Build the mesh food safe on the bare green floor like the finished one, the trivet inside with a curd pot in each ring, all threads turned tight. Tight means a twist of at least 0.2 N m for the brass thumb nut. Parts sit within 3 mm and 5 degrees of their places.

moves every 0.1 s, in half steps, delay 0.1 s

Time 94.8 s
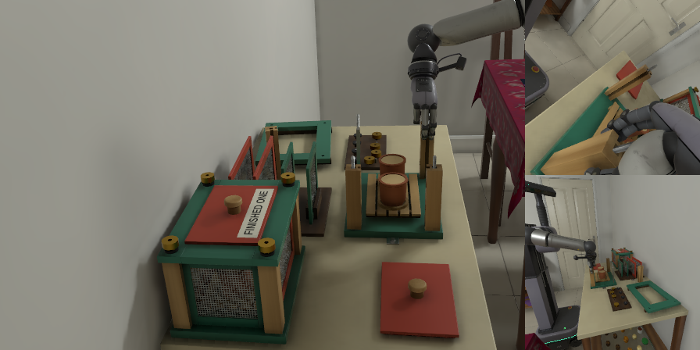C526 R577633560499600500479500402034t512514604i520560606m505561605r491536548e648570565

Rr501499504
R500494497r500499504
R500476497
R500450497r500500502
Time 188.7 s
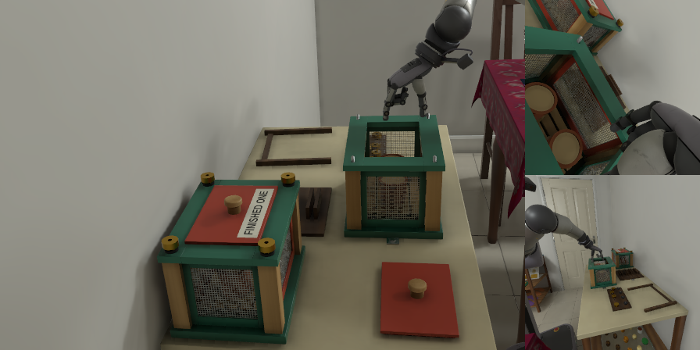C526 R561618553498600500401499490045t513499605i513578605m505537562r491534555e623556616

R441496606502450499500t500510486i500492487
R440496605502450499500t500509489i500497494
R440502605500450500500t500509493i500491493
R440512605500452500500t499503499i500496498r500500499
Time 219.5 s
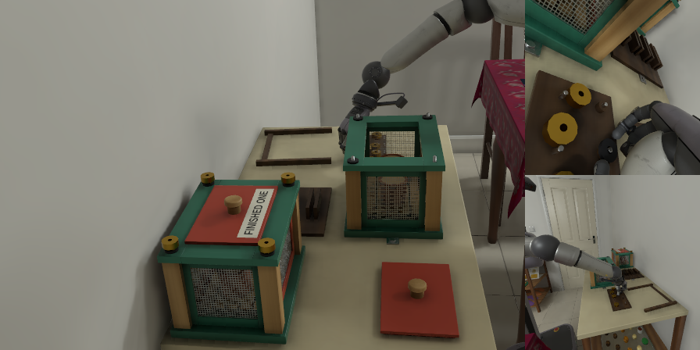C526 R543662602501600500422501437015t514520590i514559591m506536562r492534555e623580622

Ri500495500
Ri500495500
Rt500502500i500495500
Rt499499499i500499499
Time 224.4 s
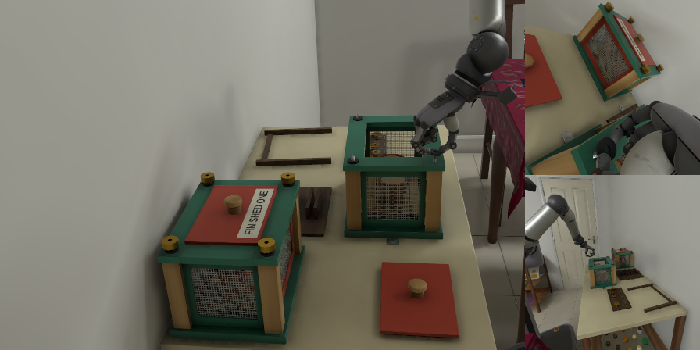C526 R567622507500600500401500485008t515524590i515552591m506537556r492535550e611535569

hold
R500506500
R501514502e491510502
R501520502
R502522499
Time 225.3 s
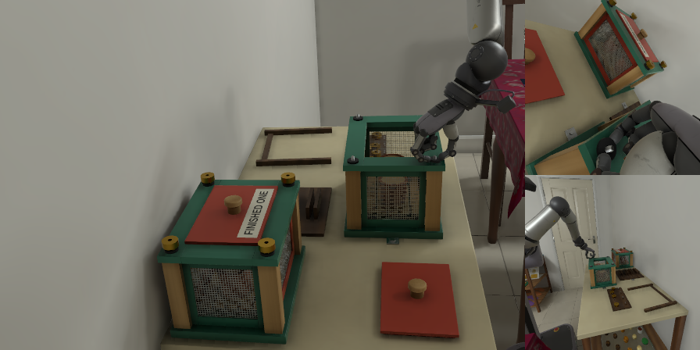C526 R567626507500600500401500485008t515524590i515552591m506537556r492535550e609537569

R502478499
R500472500
R502474499
R502484499
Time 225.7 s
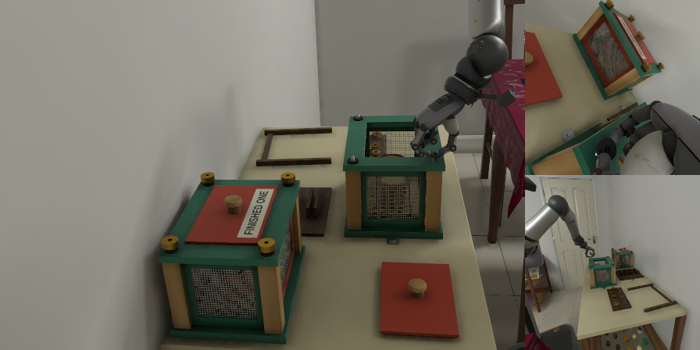C526 R567623507500600500401500485008t515524590i515552591m506537556r492535550e610536570

hold
R502496499
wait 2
R502506499500498500500
R502512499
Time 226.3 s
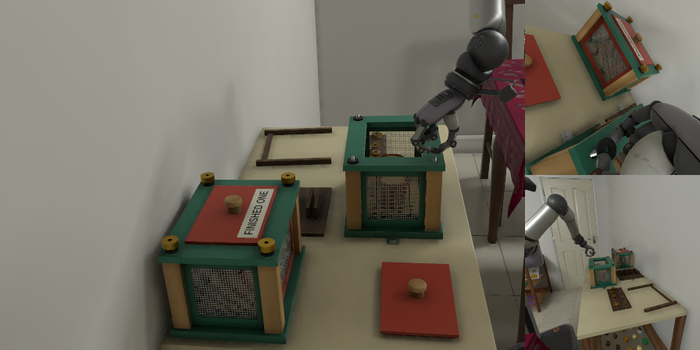C526 R567621507500600500401500485008t515524590i515552591m506537556r492535550e611535570

R502518499
R500518500
R500518500
R500516500
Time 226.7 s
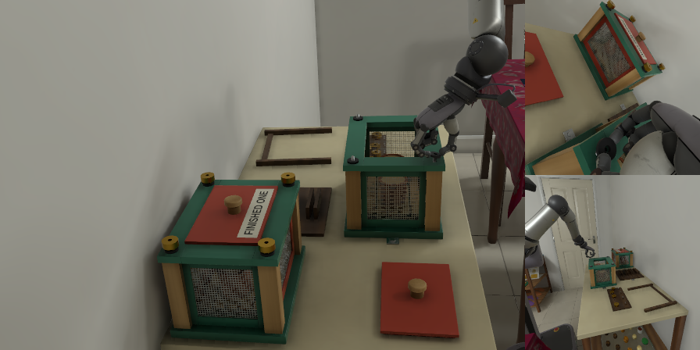C526 R567624507500600500401500484008t515524590i515552591m506537556r492535550e610536569

R502512499
hold
hold
hold
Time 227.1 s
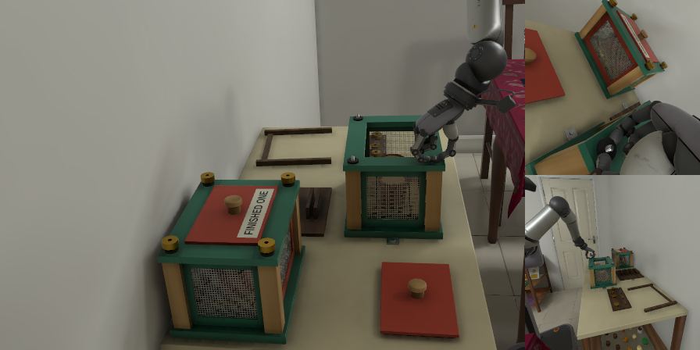C526 R567626507500600500401500484008t515524590i515552591m506537556r492535550e609537569

Ri500498500
Ri500499500
Rt500499500i500501500
Rt500497500i500502499
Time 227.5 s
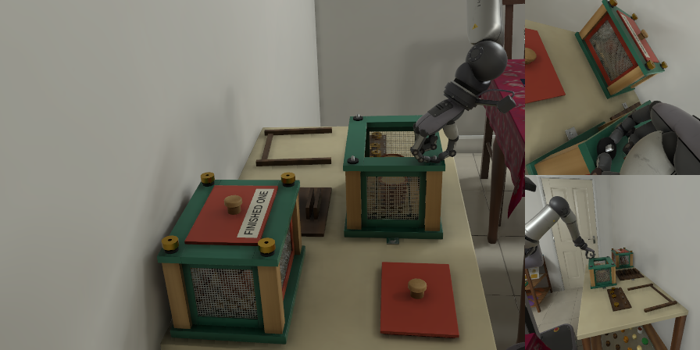C526 R567626507500600500401500484008t515525590i515553592m506537556r492535550e609537569

Rt500495501i500503499
hold
Rt499499500i499503500m500500502r500499502
Rt499500500m500499504r500499504
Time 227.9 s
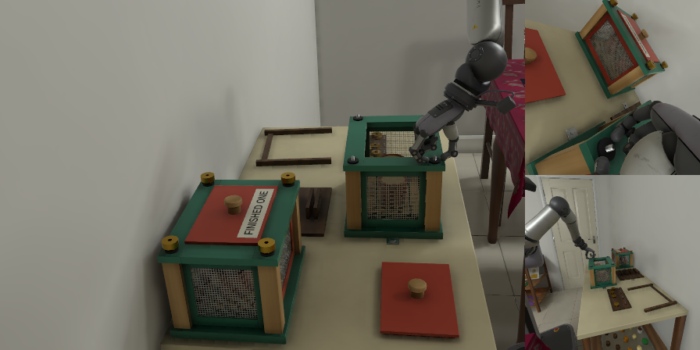C526 R567626507500600500401500484014t515520590i515556591m506537556r492535550e609537569

R502496499m500499504r500499504
R502482499m500500504r500500503
R502468499r500500502
R500456500
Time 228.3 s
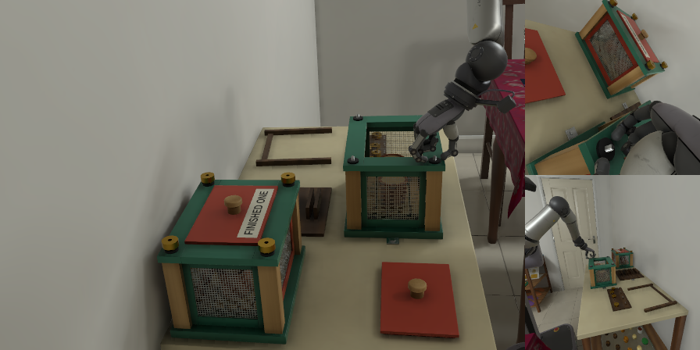C526 R567625507500600500401500484014t514520590i514558591m506536560r492534554e609537569

R500456500i500501500r500500501
R500468500m500500501
hold
hold
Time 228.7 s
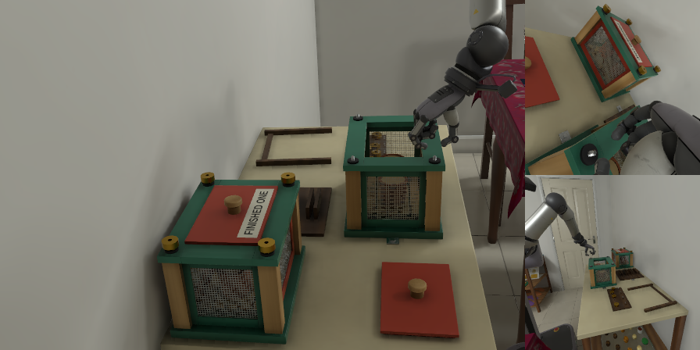C526 R567618507500600500401500484015t514520590i514559591m506537562r492534555e612534571

hold
Ri500500501
Rt500498503i500503505m499500503
Rt500490511i500513512m499503519
Rt501478513i501523512m499522536
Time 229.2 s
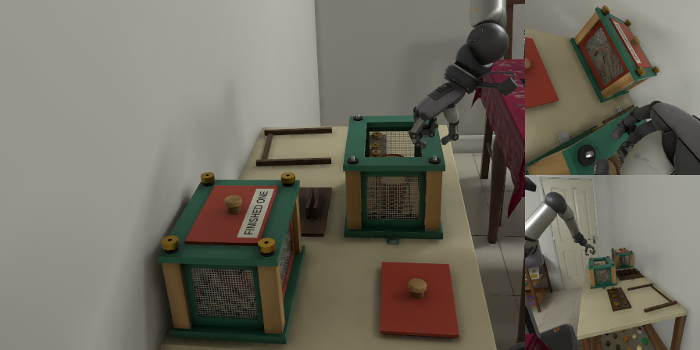C526 R567618507500600500401500484021t514517595i514564598m505536569r492534555e612534571

Rt501475509i503525507m499544537
Rt499480503i505513502m499547522
Rt498490500i505505500m502530506
Rt498496499i503502500m502515500
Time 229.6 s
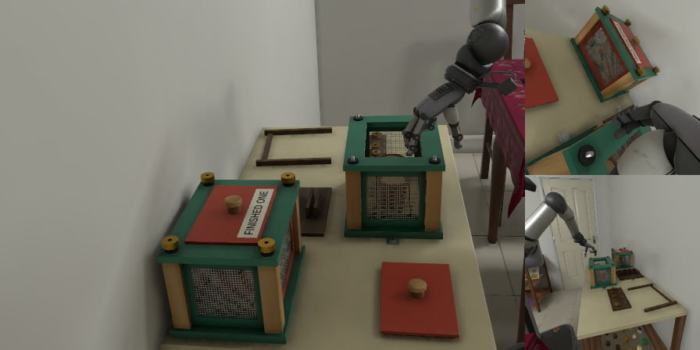C526 R567618507500600500401500484081t514491604i518587605m504584606r492534555e612534571

hold
hold
R498498524t500504501i500496501m500496500e501504527
R494498555t500508501i500495501
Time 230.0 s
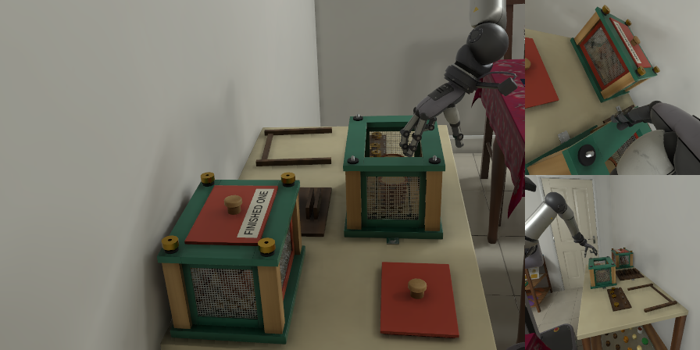C526 R567618507500600500401500484081t513490603i520588605m506589605r492534555e612534571

R488498593t500507501i500495500m500495500
R485498618t500506500i501499499m500495500
R483498632t499504500i501502499m500495500e538512612
R484498636t499505500i500499498m500495500e545520614
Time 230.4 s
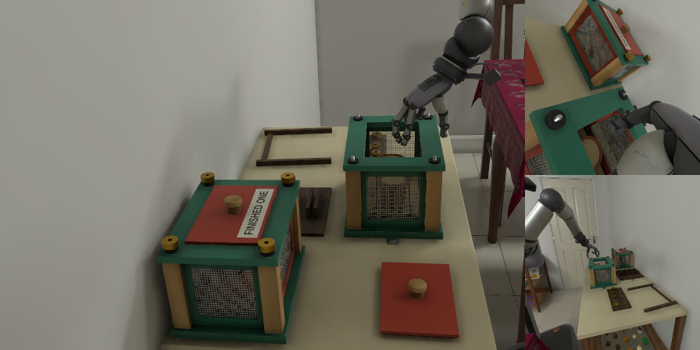C526 R564618523500600500401500484069t513499604i520579607m505582605r492534555e615534583

R484498636t500504500i500496498m500495500e551528612
R482498637t500506500m500495500e558532607
R484498636i500499499m500495500e561538599
R482498637t500505500i500496500m500495500e565544591
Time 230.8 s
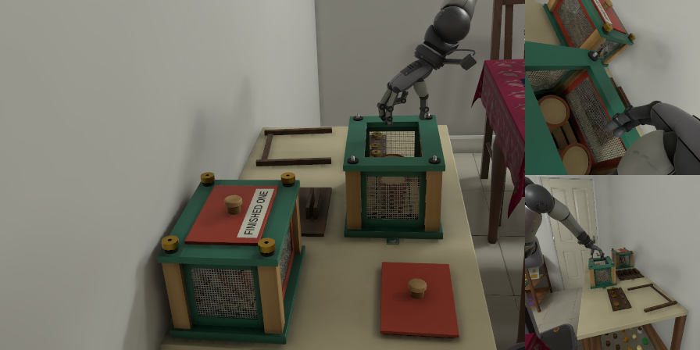C526 R561618551500600499401500484057t512505604i520575605m505575605r492534555e627540607

R481498636t500504500i500495500m500495500e566548583
R481500636t500505500i500495500m500495500e565554574
R482502637503502500500t500505500i500495500m500495500e561560566
R484512633t500505500i500495500m500495500e554566560
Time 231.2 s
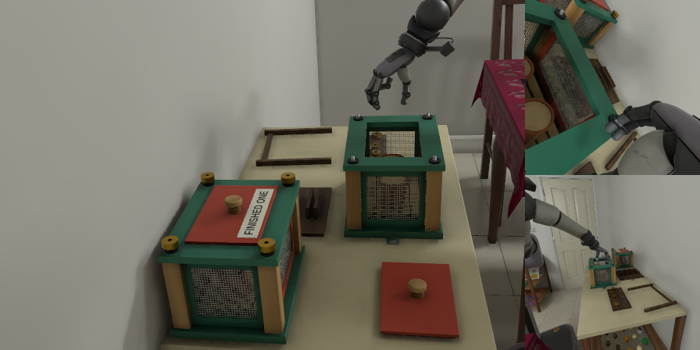C526 R558618572500600499401500484048t512510604i520570605m505570605r492534555e636546618

R486536622t500504500i500495500m500495500e540568548
R487566604t500502500i500499500m500498500e523566536
R489600571t500505500i500498500m500497500r500500498e499556521
R493620541t500501500i500499500m500499500r500500501e479544509
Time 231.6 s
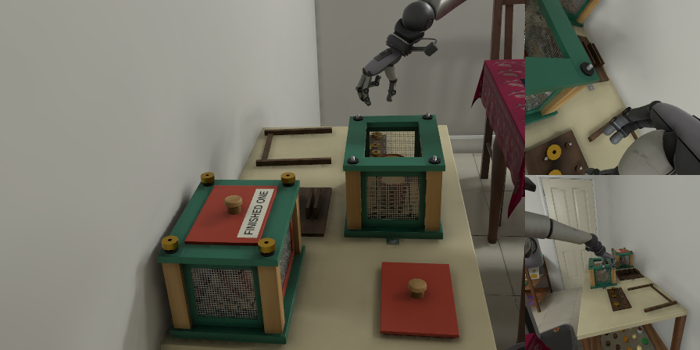C526 R556625593500600500401500485039t512514604i520566605m505565605r492534555e644558627

R499626516t500505499i500496499m500496499r500500499e463534498
R500618503500500500500t500499500i500499500m500499500r500500501e461532495
R502592499
R500564497m500501500
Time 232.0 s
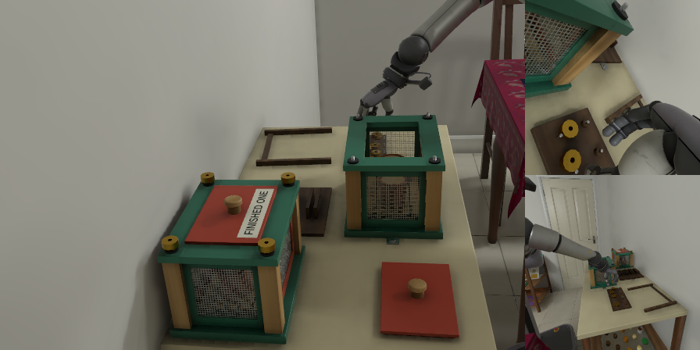C526 R556646596500600500401500485034t512517604i520563605m505563605r492534555e639565628

R500534497
hold
hold
R502498499
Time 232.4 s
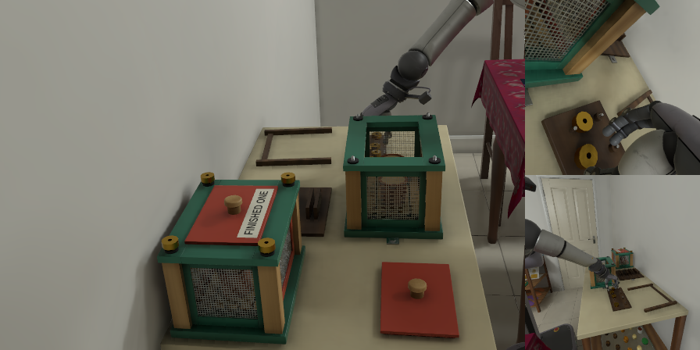C526 R555653596500600500401500485036t512515604i520564605m505563605r492534555e635568627

hold
R502500499
R502514496
R502528496
R502536496
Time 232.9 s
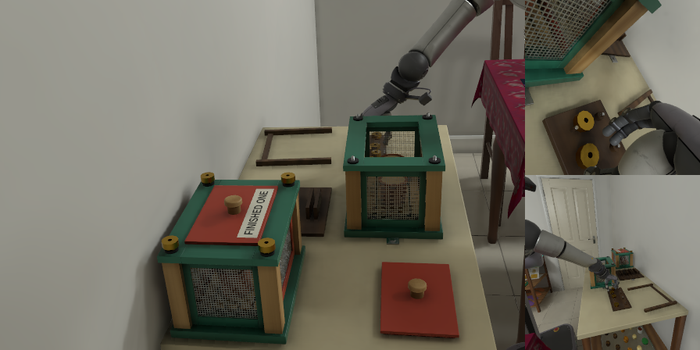C526 R556654596500600500401500485036t512515604i520564605m505563605r492534555e635568627

R500534497
R500522497
hold
hold
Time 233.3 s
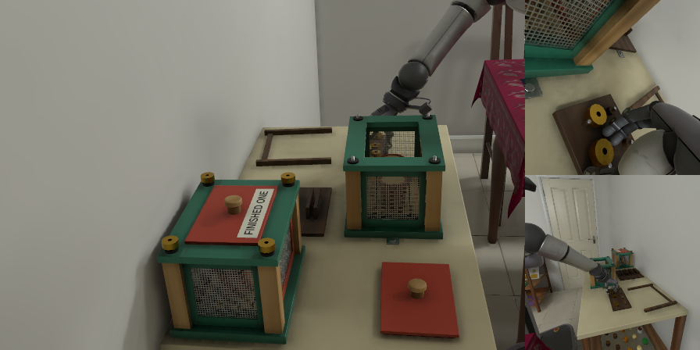C526 R556659596500600500401500485036t512515604i520564605m505563605r492534555e633571627

Rt500504500i500496500m500496500
Rt500505500i500495500m500495500
Rt500505500i500495500
Rt500504500i500495500m500495500
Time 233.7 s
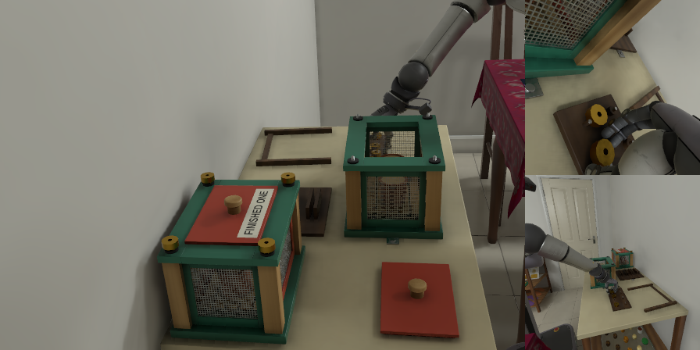C526 R556659596500600500401500485028t512519604i520560605m505560605r492534555e633571627

Rt500504500i500495500m500495500
Rt500504500i500495500m500495500
Rt500499500i500495500m500500501
Rt500504499i500498499m500499499
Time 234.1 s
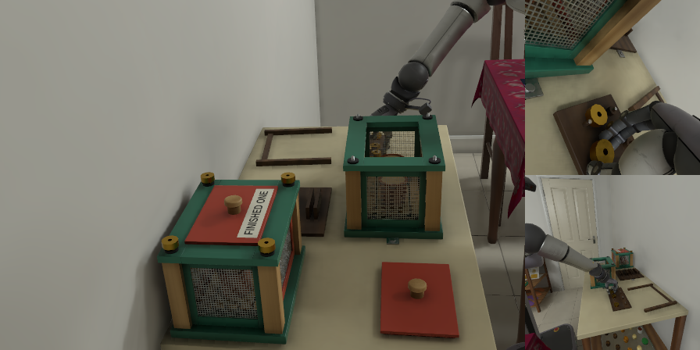C526 R556659596500600500401500485022t512521605i520555606m505556606r492534555e633571627

Rt501509498i500497499m500497498r500500498
Rt501509498i500498499
Ri499497499m500497499r500500497
hold
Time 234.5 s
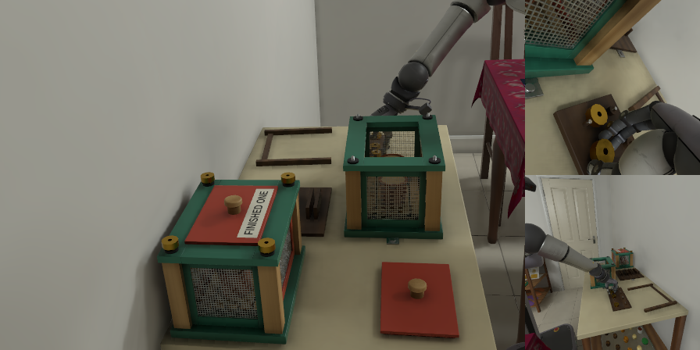C526 R556660596500600500401500485020t513523604i520555605m505555605r492534553e633571627

Ri499496499r500500498
Rr500500498
hold
Rr500500498
R502494499
R500472500
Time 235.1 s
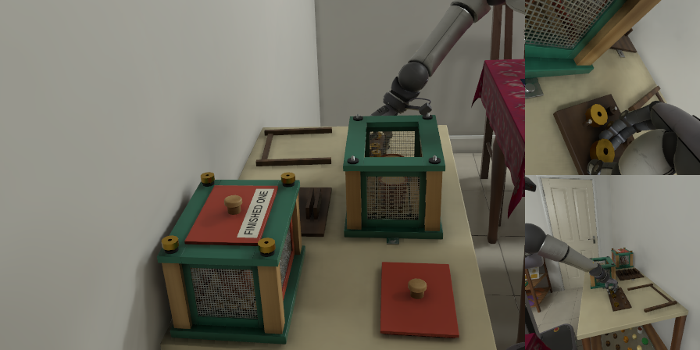C526 R556659596500600500401500485020t513523604i520555605m505555605r492534550e633571627

R500444500r500501499
R500408497
R500384497
R502368496
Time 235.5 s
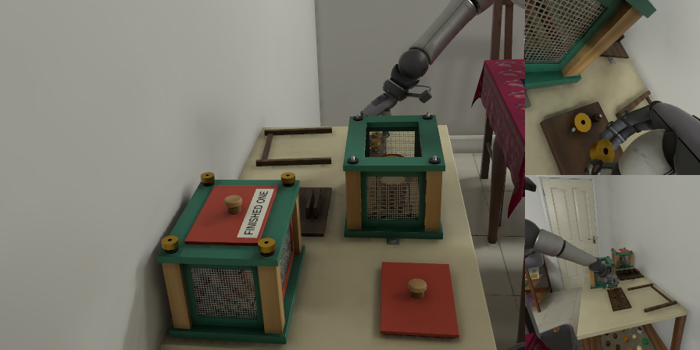C526 R555646596500600500401500485020t513523604i520555605m505555605r492535549e638566628

R501362494500498500500m500496499r500501499
R497366480500492500500t500509498i499495499e530460497
R491374459502486499500i499494499m500495499r500501499e509460488
R479400427502474499500t500510498
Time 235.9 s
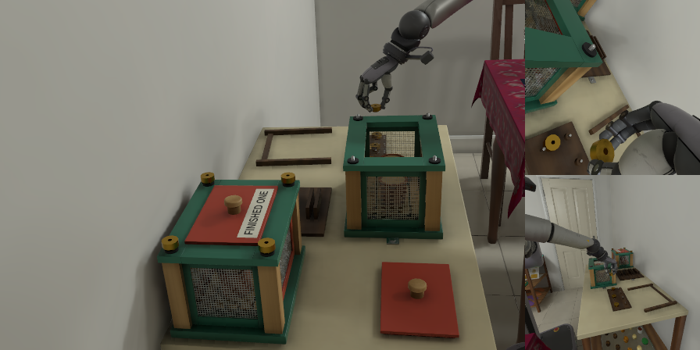C526 R555626594499600500402499482020t513523604i520555605m505555605r492536548e643560628

R470430399500464500500r500500499
R464464379500456500500
R462484370500454500500
R462496365500452500500
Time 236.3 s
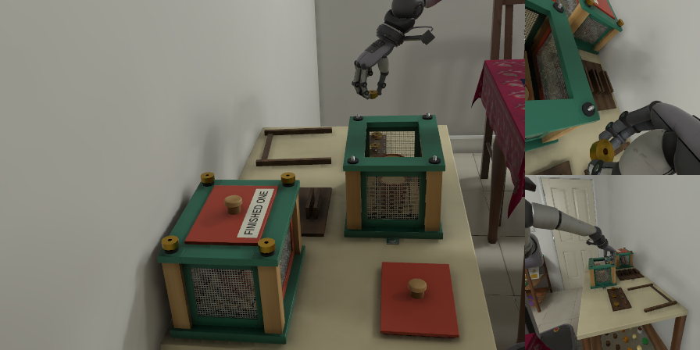C526 R550615578500600501408500462020t512523604i520555606m505555605r492536547e637552622

R462500365497452500500
R462502365497452500500e414516440
R461500368498452501500e415524436
R461500368498452501500e418530430
